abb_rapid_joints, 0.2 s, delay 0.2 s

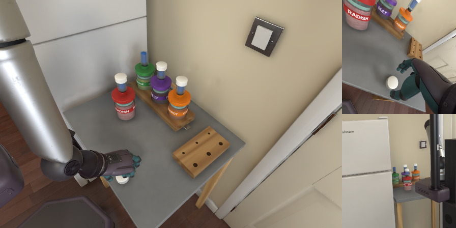R joints 25 40 -28 137 132 43 -152, 325 -220 48, 0 0 -100, 94 -34 0, 62, tips 15 8 125, 24 85 126, 6 85 125, -10 40 66, -21 40 59. Torso joints 703. Camera 171 -468 630, 58 34 -74, 57 -82 7
MoveAbsJ [25.5,39.8,-27.9,137.2,131.6,42.9,-152.3], vmax, fine, tool0;
g_MoveTo 61.9;
Set_thumb [14.6,8.3,124.9];
Set_index [24.0,85.3,125.6];
Set_middle [6.4,85.2,125.3];
Set_ring [-9.9,40.5,66.0];
Set_little [-21.1,39.5,59.0];
Set_torso [702.5];

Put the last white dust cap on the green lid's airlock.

MoveAbsJ [26.2,41.2,-27.2,137.0,133.0,43.8,-153.8], vmax, fine, tool0;
g_MoveTo 62.2;
Set_thumb [14.6,8.4,124.9];
Set_index [23.9,85.4,125.6];
Set_ring [-9.9,40.5,66.2];
Set_little [-20.8,39.6,59.0];
